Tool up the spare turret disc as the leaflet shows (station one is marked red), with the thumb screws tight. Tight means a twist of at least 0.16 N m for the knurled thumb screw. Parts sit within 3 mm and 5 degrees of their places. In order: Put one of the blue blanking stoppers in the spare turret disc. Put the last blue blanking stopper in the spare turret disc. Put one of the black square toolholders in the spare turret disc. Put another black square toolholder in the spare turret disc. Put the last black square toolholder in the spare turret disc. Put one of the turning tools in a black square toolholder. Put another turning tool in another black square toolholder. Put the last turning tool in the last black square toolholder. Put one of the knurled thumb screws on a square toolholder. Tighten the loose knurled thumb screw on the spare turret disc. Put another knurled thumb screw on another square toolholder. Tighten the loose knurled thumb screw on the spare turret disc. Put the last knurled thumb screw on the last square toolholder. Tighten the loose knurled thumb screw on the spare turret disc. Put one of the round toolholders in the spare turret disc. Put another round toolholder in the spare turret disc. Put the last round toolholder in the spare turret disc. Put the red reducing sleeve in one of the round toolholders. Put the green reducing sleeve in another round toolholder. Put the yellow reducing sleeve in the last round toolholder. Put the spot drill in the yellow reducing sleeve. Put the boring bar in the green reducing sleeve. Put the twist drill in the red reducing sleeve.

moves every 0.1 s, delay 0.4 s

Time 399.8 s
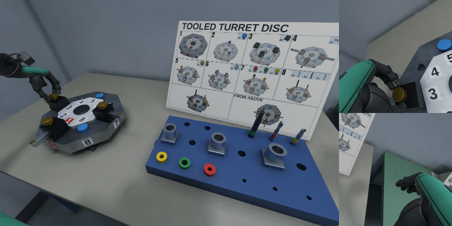C540 R619521272500600500567500574096t515488623i521606624m504606625r487607622l472604602e625530195 L381574370499600500498500400032t515477624i524430625m506430625r490459564l478461559e377538263 E517532

L502475499t500511500i500490500m500490500
L509470497500498500500
L521473493500494500500t500503500
L538485487500486500500
L552496482500478500500
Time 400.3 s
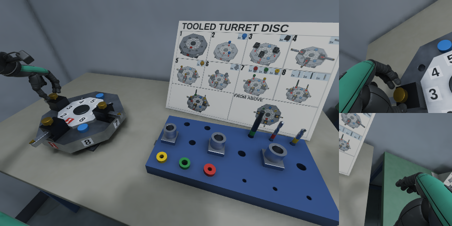C540 R619521272500600500567500574096t515488623i521606624m504606625r487607622l472604602e625530195 L381570370499600500498500400045t515483624i524423625m506423625r490460566l478461559e377537264 E517532

L561502479500475500500
L565502478500475500500
L567503478499475500500
L567503478499474500500
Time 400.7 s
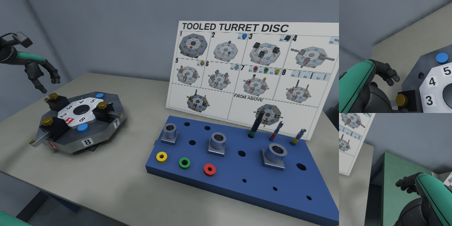C540 R619521272500600500567500574096t515488623i521606624m504606625r487607622l472604602e625530195 L392562367499600500511500401054t515488624i524419625m506419625r490460566l478461559e377537263 E517532

L566504478499474500500
L566503478499475499500e527487548
L566503478499475499500e534483551
L566502478499476500500e542478551
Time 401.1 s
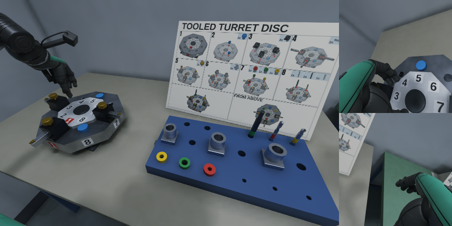C540 R619521272500600500567500574096t515488623i521606624m504606625r487607622l472604602e625530195 L417563358499600501545501411054t515488624i524419625m506419625r490460566l478461559e380535271 E517532

Re501502502 L561504480498477500500e547468544
L557501482499479500500e549455533
L556501481499478500500e556454528
L560502479499476500500e564459525
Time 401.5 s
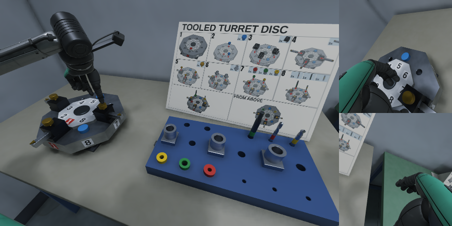C540 R619521272500600500567500574096t515488623i521606624m504606625r487607622l472604602e625531195 L444564349500600501573500432054t515488624i524419625m506419625r490460566l478461559e393529290 E517532

L564503478499475500500e573463520
L565503478499475500500e577462510
L557508481500478499500e569470502
L545514485500482499500e557479497
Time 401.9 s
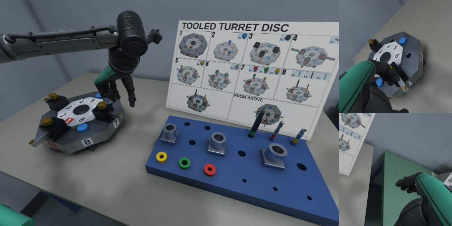C540 R619521272500600500567500574096t515488623i521606624m504606625r487607622l472604602e625530195 L467565341500600500590500457054t515488624i524419625m506419625r490460566l478461559e415512302 E517532

L528522490499489499500e539490497
L514526495499495499500e525494497
L505520499e511497498
L501509500500500499500e503500500
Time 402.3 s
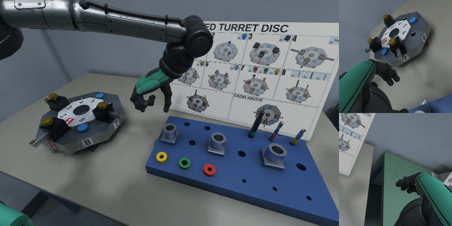C540 R619521272500600500567500574096t515488623i521606624m504606625r487607622l472604602e624531195 L491568333499600501599501488054t515488624i524419625m506419625r490460566l478461559e442500305 E517532

hold
hold
L500510501
L500521502
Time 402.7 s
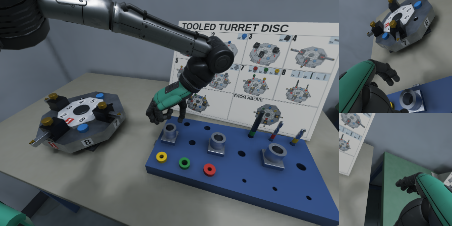C540 R619521272500600500567500574096t515488623i521606624m504606625r487607622l472604602e624531195 L497576331500600500600500496054t515488624i524419625m506419625r490460566l478461559e450499304 E517532

L500526501
L500523500
L500514500500500499500
L500505500
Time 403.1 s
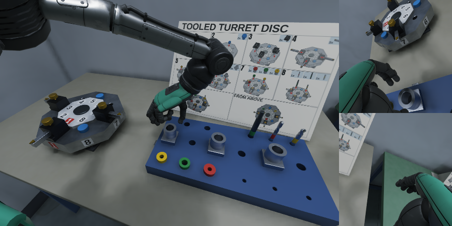C540 R619521272500600500567500574096t515488623i521606624m504606625r487607622l472604602e624531195 L497579332500600500600500496054t515488624i524419625m506419625r490460566l478461559e450501305 E517532

hold
hold
hold
Lt500494500i500505500m500505500
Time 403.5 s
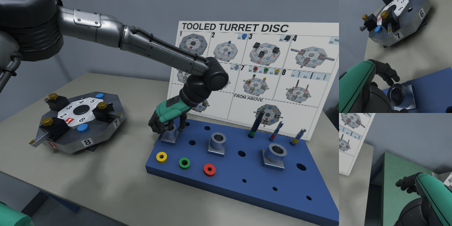C540 R619521272500600500567500574096t515488623i521606624m504606625r487607622l472604602e624531195 L497587332501600500600499496054t515488624i524419625m506419625r490460566l478461559e451504307 E517532

hold
Li500505500m500505500
Lt500496500i500505500m500505500
Lt500496500i500505500m500505500
Li500505500m500505500
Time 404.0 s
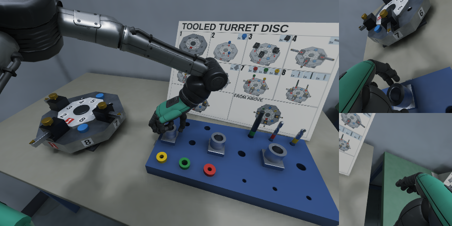C540 R619521272500600500567500574096t515488623i521606624m504606625r487607622l472604602e624531195 L497587332501600500600499496049t515485624i524422625m506421625r490460566l478461559e451504307 E517532

Lt500501500i500504500m500505500
Lt500495499i499502499m500502499
Lt501481496i499508498m500508497r500500498l501499498
Lt503468490i498514496m500513495r500500497
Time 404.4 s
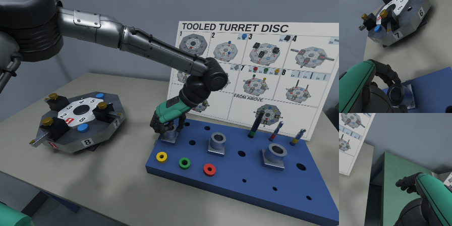C540 R619521272500600500567500574096t515488623i521606624m504606625r487607622l472604602e624531195 L497587332501600500600499496038t515480624i524428625m506427625r490460566l478461559e451504307 E517532

L500496500t504465488i498516496m500515494l501499497
L500489500i498517495m500517494r500500497
L500481500r500500497l500500498
L500474499i497518495l500500498e497487493
L499468499t503467488r500500497l500500498
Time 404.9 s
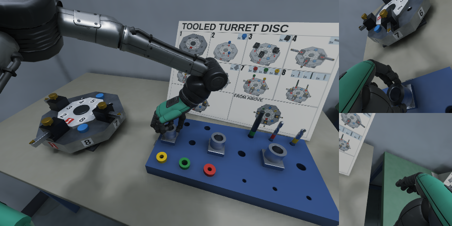C540 R619521272500600500567500574096t515488623i521606624m504606625r487607622l472604602e624531195 L497587332501600500600499496033t515477624i524429625m506429625r490460563l479460557e451504307 E517532

L500467499
L497463501r500499497l500499498
L493458503e494479486
L486459507500504500500e491475482
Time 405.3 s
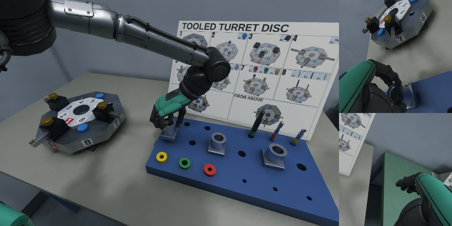C540 R619521272500600500567500574096t515488623i521606624m504606625r487607622l472604602e625531195 L497578331501600500600499496033t515477624i524430625m506429625r490460560l479460554e449500304 E517532

L479468511500513501500r500499498l500499498e480481484
L470480515500523501500e465491489
L461488520500530500500e450501492
L454492524500533500500r499498499
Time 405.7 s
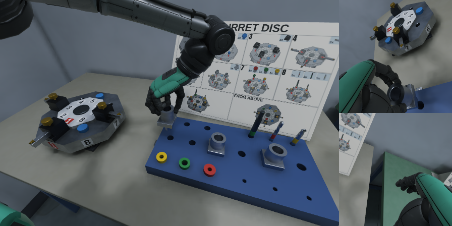C540 R619521272500600500567500574096t515488623i521606624m504606625r487607622l472604602e624531195 L495563333501600500600499494033t515477624i524430625m506429625r490459558l478459553e446492299 E517532

L450494526500534500500e434519489
L450493526501534500500e431531488
L450493526501534500500e432542485
L450492526501534500500e437550481
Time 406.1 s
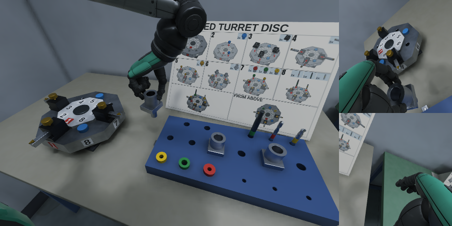C540 R619521272500600500567500574096t515488623i521606624m504606625r487607622l472604602e624531195 L480558341501600499590499457033t515477624i524430625m506429625r490458556l478458551e428491295 E517532

L450493527501534501500e444552476
L449492527501534500500
L450493527501534500500
L450492527501535500500
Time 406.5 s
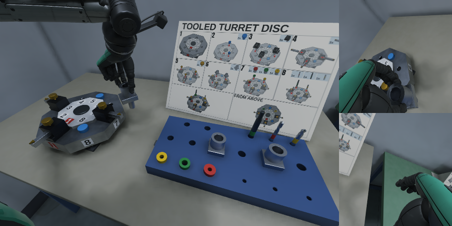C540 R619521272500600500567500574096t515488623i521606624m504606625r487607622l472604602e625531195 L460555352501600499560498420033t515477624i524430625m506429625r490457556l478458551e401507289 E517532

L450492527501535500500
L449492527501534500500
L450493527500534500500
L450492527500535500500
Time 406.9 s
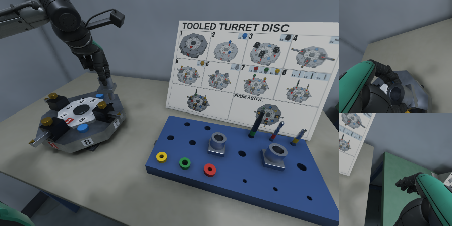C540 R619521272500600500567500574096t515488623i521606624m504606625r487607622l472604602e625531195 L440554363500600499517499401033t515477624i524430625m506429625r490457556l478458551e386523279 E517532

L450492527501535500500
L455492524502534500500
L464495519501534500500
L472505515501529500500
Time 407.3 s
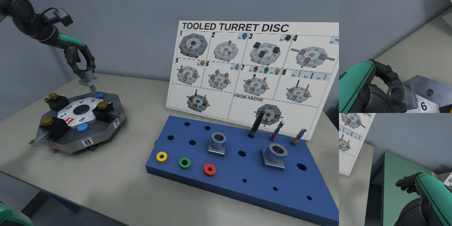C540 R619521272500600500567500574096t515488623i521606624m504606625r487607622l472604602e625531195 L419552373500600498469498405033t515477624i524430625m506429625r490457556l478458551e384527276 E517532

L473521515501518500500
L477532512501508500500
L486533507
L495524501e498507498
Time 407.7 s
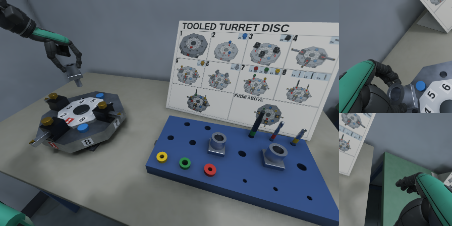C540 R619521272500600500567500574096t515488623i521606624m504606625r487607622l472604602e625531195 L403551382501600499431500428033t515477624i524430625m506429625r490457556l478458551e392522287 E517532

L499510499e497502496
Le498498498
hold
hold
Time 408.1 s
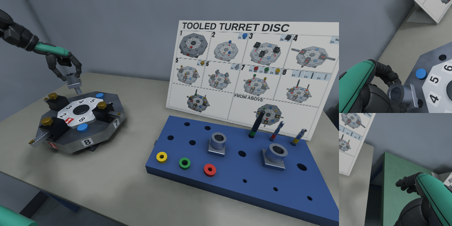C540 R619521272500600500567500574096t515488623i521606624m504606625r487607622l472604602e625531195 L397565385501600499426500433033t515477624i524430625m506429625r490457556l478458551e395526292 E517532

L500498499
L500500498501499501500
L501501497501499502500
L502502497502499502500
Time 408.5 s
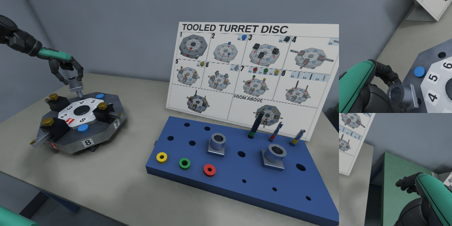C540 R619522272500600500567500574096t515488623i521606624m504606625r487607622l472604602e625531195 L397566386500600500426500433033t515477624i524430625m506429625r490457556l478458551e395526292 E517532

L502502497502499502500
L501503498501499501500
L501503499
L501503500
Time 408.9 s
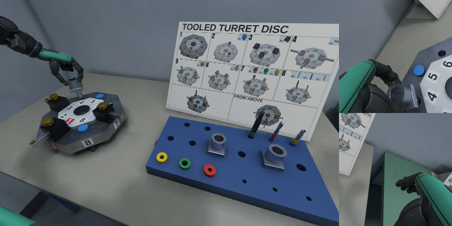C540 R619522272500600500567500574096t515488623i521606624m504606625r487607622l472604602e625531195 L397567385498600501426499432033t515477624i524430625m506429625r490457556l478458551e393527290 E517532

L501503499
L500503499
L500504499
L500503499
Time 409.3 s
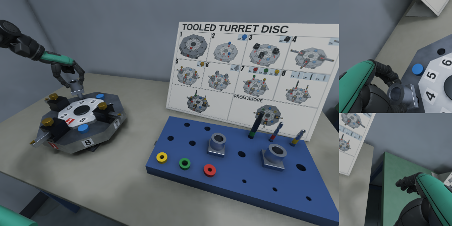C540 R619522272500600500567500574096t515488623i521606624m504606625r487607622l472604602e625531195 L397570385497600501427499432033t515477624i524430625m506429625r490457556l478458551e392528288 E517532

L501503499
L501503499
L501503499
L500503499
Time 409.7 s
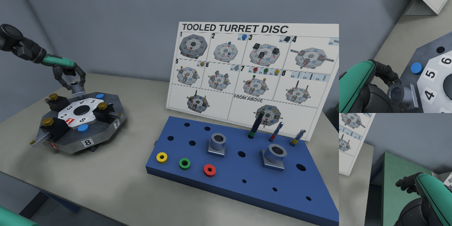C540 R619522272500600500567500574096t515488623i521606624m504606625r487607622l472604602e625531195 L397572385497600501427499432033t515477624i524430625m506429625r490457556l478458551e391529288 E517532

L500503499
L500503499
L501503499
L501503499
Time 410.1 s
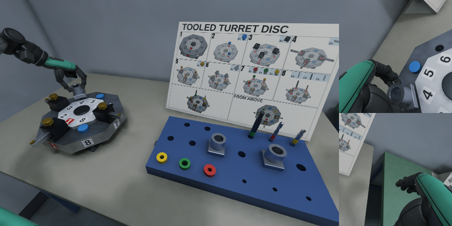C540 R619522272500600500567500574096t515488623i521606624m504606625r487607622l472604602e625531195 L398575385497600502427499432033t515477624i524430625m506429625r490457556l478458551e391530288 E517532

L501503499
L500503499
L500503499
L500504499
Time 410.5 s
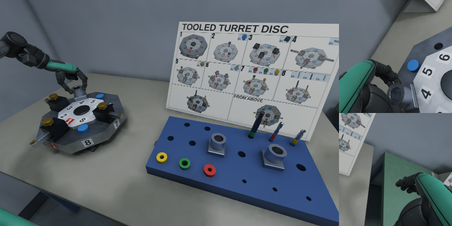C540 R619522272500600500567500574096t515488623i521606624m504606625r487607622l472604602e625531195 L398577385498600502427499432033t515477624i524430625m506429625r490457556l478458551e391530288 E517532

L501504499
L501504499
L501504499
Li498516495m499518493
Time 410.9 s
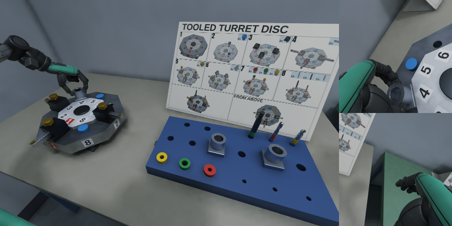C540 R619522272500600500567500574096t515488623i521606624m504606625r487607622l472604602e625531195 L397580385497600502427499432033t515478624i524430625m506429625r490457556l478458551e391531288 E517532

hold
hold
L500498500500500500500
hold
hold
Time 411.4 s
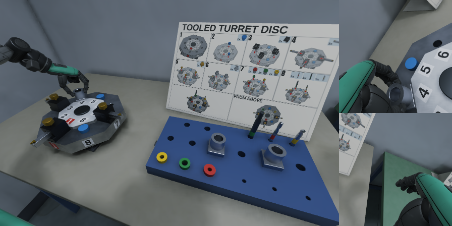C540 R619522272500600500567500574096t515488623i521606624m504606625r487607622l472604602e625531195 L397580385498600502427500431033t514478624i524431625m505430625r490457556l478458551e391531288 E517532

hold
L500497499
hold
hold
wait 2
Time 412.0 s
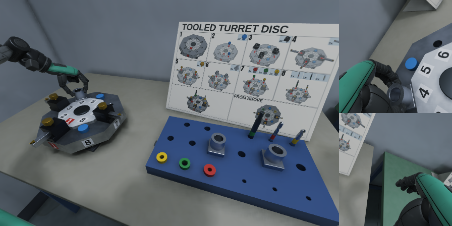C540 R619522272500600500567500574096t515488623i521606624m504606625r487607622l472604602e625531195 L397580385498600502427500432033t515478624i524430625m505430625r490457556l478458551e391531288 E517532

L501499500t502482496i499508498m500508497
Lt500501500i500501500m500501500
Li500499500m500499500
Lt500501500i500498500m500498500
Lt500501500i500498500m500498500
Lt500501500i500497500m500497500
Lt500504500i500496500m500496500r500502504l500501503
Lt501503500m501497500
Lt501501500r500502507l501502506
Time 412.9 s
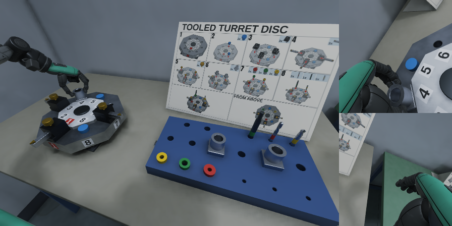C540 R619522272500600500567500574096t515488623i521606624m504606625r487607622l472604602e625531195 L398579385498600502427500431039t514481624i524428625m505427625r490457556l478458551e391531288 E517532

Ll500501503
Lt500499500r500500503l500500503
Lr500500502l500500502
Lr500500502
Li500499500r500500502
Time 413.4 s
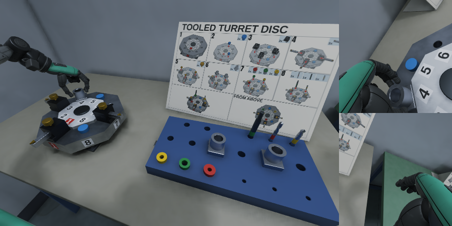C540 R619522272500600500567500574096t515488623i521606624m504606625r487607622l472604602e624531195 L398579385498600502427500431045t515484624i524424625m506424625r490459561l478460556e391531288 E517532

Lr500500502l501500501
Lt500503500i500497500m500497500
L500497499t500504500i500495500m500495500
L500494499499500500500t500504500l500501501
L500487499
L502481499
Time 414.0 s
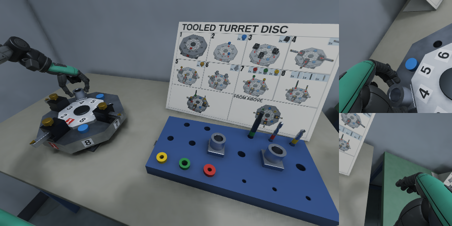C540 R619522272500600500567500574096t515488623i521606624m504606625r487607622l472604602e625531195 L398579385498600502427500431046t515484624i524423625m506423625r490459566l479460559e391531288 E517532

L510474496500501500500
L521473491500502500500
L539481483500504500500
L554492475500505500500
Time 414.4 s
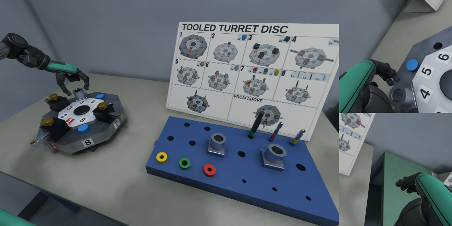C540 R619522272500600500567500574096t515488623i521606624m504606625r487607622l472604602e625531195 L398575385498600501427499431054t515487624i524419625m506419625r490460566l478461560e391530288 E517532

L563499471499506500500
L564500471499506500500
L565501471499506499500
Re500500501 L565501471500506499500e498497497
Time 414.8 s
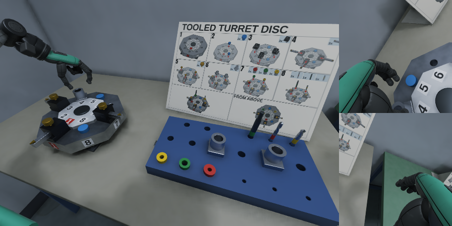C540 R619522272500600500567500574096t515488623i521606624m504606625r487607622l472604602e625531195 L412568379498600502424499435054t515487624i524419625m506419625r490460566l478461560e387530283 E517532

L565501471499506499500
L565500471499506499500
L564501471499505499500
L564500471500505499500
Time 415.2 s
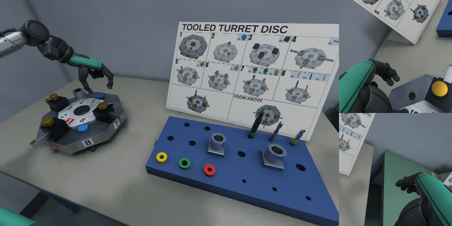C540 R619522272500600500567500574096t515488623i521606624m504606625r487607622l472604602e625531195 L438568367497600502419499441054t515487624i524419625m506419625r490460566l478461560e384531279 E517532

L564500471500506499500e514488516
L564500471499506499500e518485520
L564500471499506499500e524484524
L564501471499506500500e527484525
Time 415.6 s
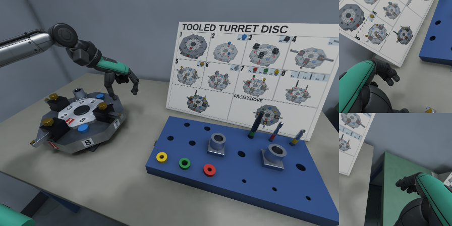C540 R619522272500600500567500574096t515488623i521606624m504606625r487607622l472604602e625531195 L464568355498600501415499448054t515487624i524419625m506419625r490460566l478461560e387529283 E517532

L564501471500506499500e531483525
L564501471500506499500e536482525
L564500471500506499500
L564499472500505499500
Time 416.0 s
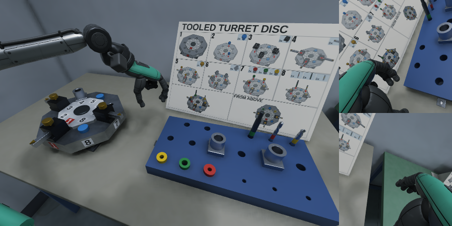C540 R619522272500600500567500574096t515488623i521606624m504606625r487607622l472604602e625531195 L490568344498600500411498455054t515487624i524419625m506419625r490460566l478461560e396522292 E517532

L564500472500505499500e549485521
L564500472500506499500e555485518
L564500471500506499500e556487514
L564500471500506499500e560492511
